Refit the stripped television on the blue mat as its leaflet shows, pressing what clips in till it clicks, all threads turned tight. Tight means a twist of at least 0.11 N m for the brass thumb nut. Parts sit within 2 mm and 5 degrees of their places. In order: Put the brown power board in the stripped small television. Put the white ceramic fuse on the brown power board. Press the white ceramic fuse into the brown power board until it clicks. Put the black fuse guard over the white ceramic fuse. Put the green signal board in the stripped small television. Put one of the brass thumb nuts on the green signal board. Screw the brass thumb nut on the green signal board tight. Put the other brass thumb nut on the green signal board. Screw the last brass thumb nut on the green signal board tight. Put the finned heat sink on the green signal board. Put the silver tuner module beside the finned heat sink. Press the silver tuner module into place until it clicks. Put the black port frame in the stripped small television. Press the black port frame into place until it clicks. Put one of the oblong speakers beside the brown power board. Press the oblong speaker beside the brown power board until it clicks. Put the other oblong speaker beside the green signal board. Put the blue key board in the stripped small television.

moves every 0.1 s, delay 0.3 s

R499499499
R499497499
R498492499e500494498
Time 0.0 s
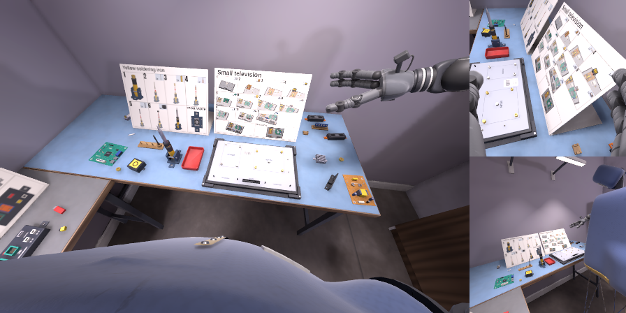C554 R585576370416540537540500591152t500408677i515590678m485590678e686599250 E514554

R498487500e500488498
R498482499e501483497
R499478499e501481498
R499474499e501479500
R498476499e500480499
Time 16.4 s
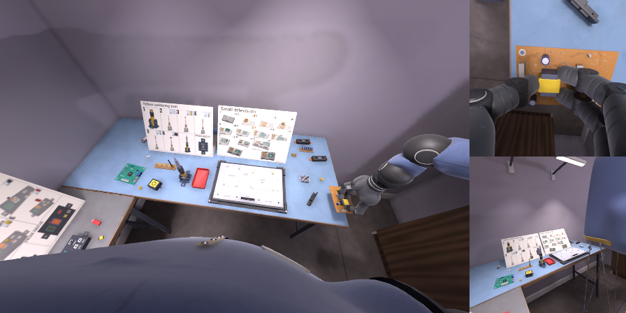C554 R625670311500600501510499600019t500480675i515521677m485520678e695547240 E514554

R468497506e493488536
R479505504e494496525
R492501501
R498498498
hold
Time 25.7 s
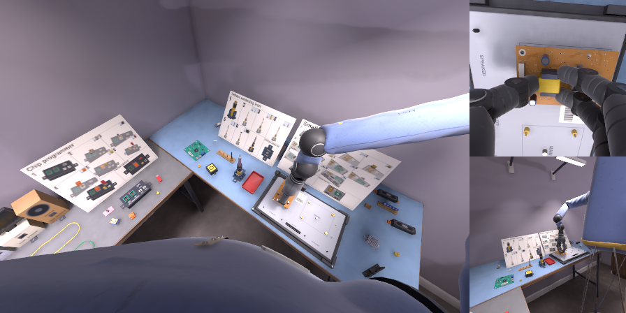C554 R561681322500600502560499580019t500479676i515521677m485520678e658549319 E514554

R499504499
R499504499
R499504499
R499506499
R499508499
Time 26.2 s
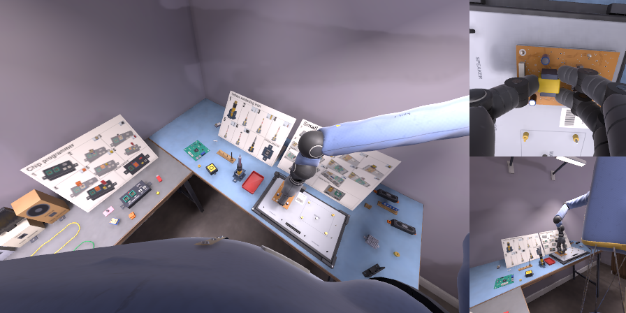C554 R561684322499600502560499580019t500479676i515520677m485520677e658552319 E514554

Rt500527487i500480492m500479492
R499499500
hold
R499500499
hold
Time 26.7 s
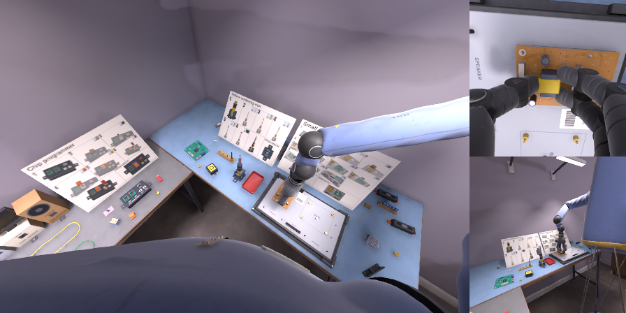C554 R561685323500600502560499580018t500479675i515520677m485520677e658553320 E514554

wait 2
R499499499t500519492i500485495m500485495
Rt500506498i500496499m500495499
R499498499t500499500i500501500m500501500
R499496499t500498500i500502500m500502500
R499491499t500498500i500502500m500502500
R499485499
R499480499
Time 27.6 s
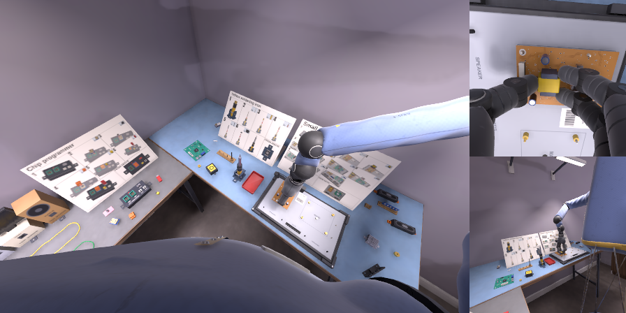C554 R561684322500600502560499580022t500477676i515522678m485522678e658552319 E514554

R499479500t500499500m500502500
R499486500t500498500i500501500
hold
Rt500498500i500502500m500501500
hold
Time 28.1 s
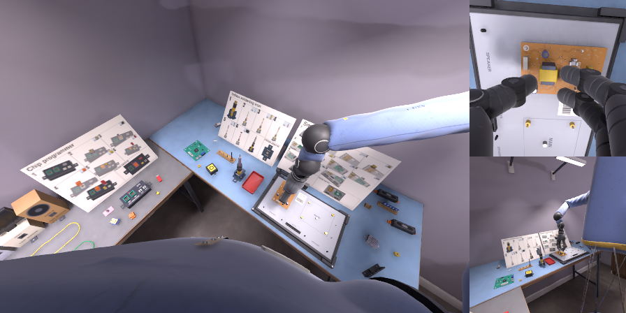C554 R561676322499600502560499580026t500475676i515524678m485524678e659546318 E514554

Rm500501500
Rt500490504i500510503m500510503
Rt500472507i500526505m500530506
Rt500453504i500548503m500545503
Rt500450498i500549499m500553497
Rt500463494i500534496m500537494
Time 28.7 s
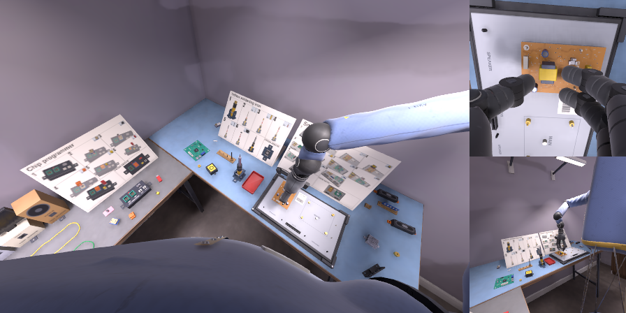C554 R561675322499600502560499580034t500471677i515528678m485527679e659546318 E514554

Ri500521495m500520495
Rt500491497i500510497
Rm500503499
R499496500t500503499i500497499m500496499
R498485505501503500500t500512500i500488500m500488500
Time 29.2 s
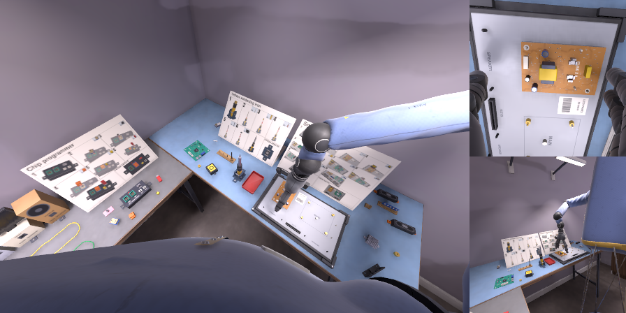C554 R561675323499600502560499580152t500411678i515585680m485588679e659546318 E514554

R496474513502507500500t500512500m500488500e499479498
R489472528508512500500t500510500i500489500m500489500e494478504
R482475541516516501500t500508500i500489500m500489500e490484509
R479484546523518504500t500506500i500489500m500489500e490498510
R479493546528519507500t500506500i500489500m500489500e490513511
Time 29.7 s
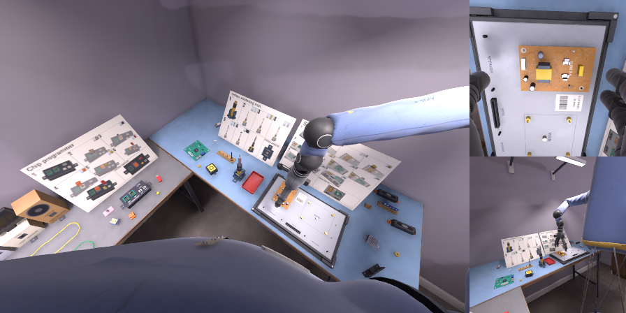C554 R560669325499600503564498577138t500418677i515579679m485579678e658540318 E514554

R478499546529520511500t500506500i500489500m500489500
R476500547527521515500t500507500i500489500m500489500
R476500548520522517500t500508500i500489500m500489500
R473500550513523520500t500509500i500489500m500488500e502533500
R469500549507523523500t500509499i500489497m500488496e501529499
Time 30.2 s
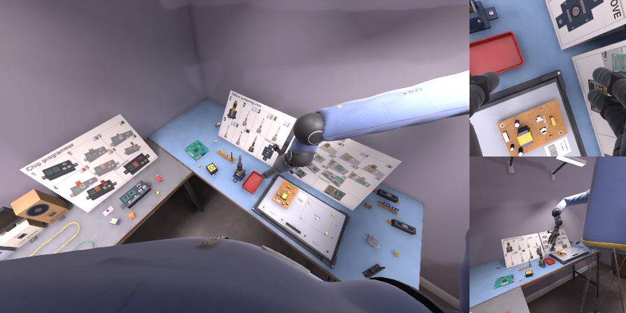C554 R550662352497590544588481544111t500429677i515563678m485562678e651541326 E514554

R467500548504524524500t500509499i500488491m500488490e498530502
R465499545502524525500t500509499i500488486m500487483e495531503
R461498544501523526500t500509500i500488485m500489486e491532503
R459502540500523527500t500512493i500489490m500490492e489535505
R457500539499522528500t500512489i500490496m500490498
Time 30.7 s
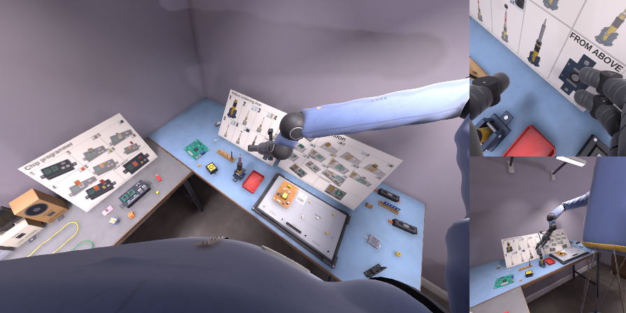C554 R535661380492576564599512498079t500442677i515544675m485543674e646555330 E514554

R454499536498521527500t500512484i500490499m500489499
R452499533498520526500t500512489i500495500m500495500
R449500532498519526500t500509494i500495500m500495500
R448502530496518525500t500507498i500496500m500498500
R448507528491518521500t500505499i500497500m500498500
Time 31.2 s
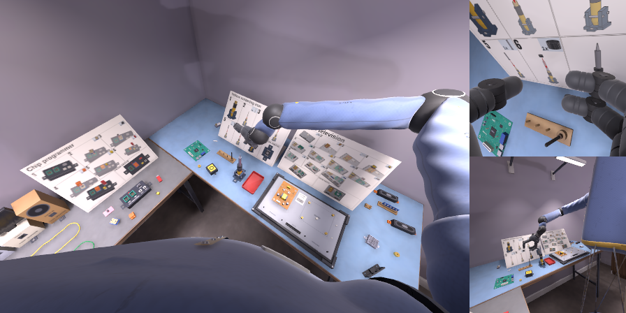C554 R513662404484572568571556457043t500461665i515527660m485526660e635573336 E514554

R450512526485516516500t500505500e449525518
R460514520479512508500t500503500
R472514513474509500500t500505498i500497498m500497498
R479515508472508495500t500501500i500499500m500499500
R482517505472507493500t500504499i500497499m500497499e428473526
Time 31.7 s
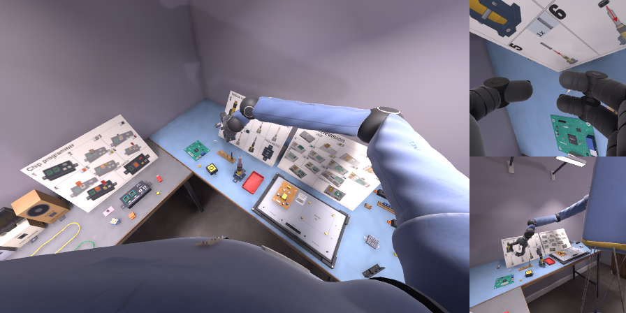C554 R485665421477574563524567430026t500473658i515521660m485521660e613591344 E514554

R484519504474507492500t500500501i500501501m500501501e427461524
R488518503477507491500t500501501e425465518
R490520500479506491500e424476510
R492523499484505494500t500501500e436486504
R494526499491505496500e451491501
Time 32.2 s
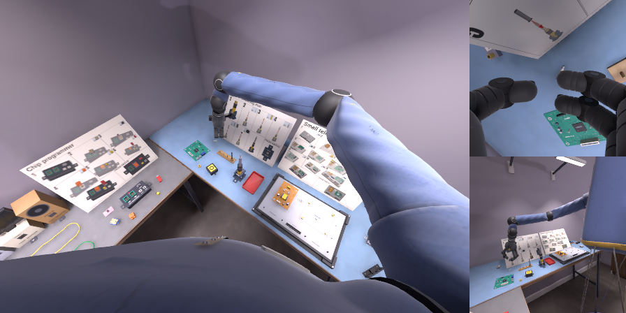C554 R474676425489597522514523404020t500477658i515519659m485519659e578581357 E514554

R497518499e472496500
R499505499499501499500
hold
hold
hold
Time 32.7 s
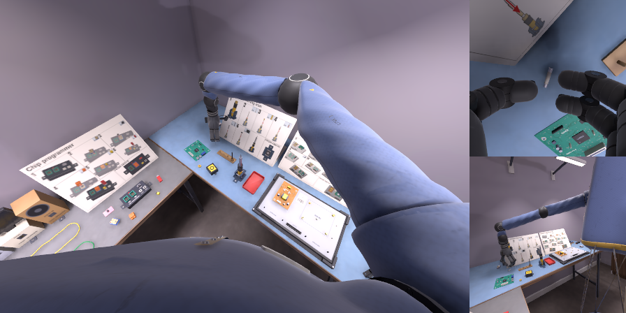C554 R471689424500600497506497400021t500477659i515520660m485520660e550573359 E514554

hold
hold
R500498498
hold
hold
R499505498500497500500e493500500
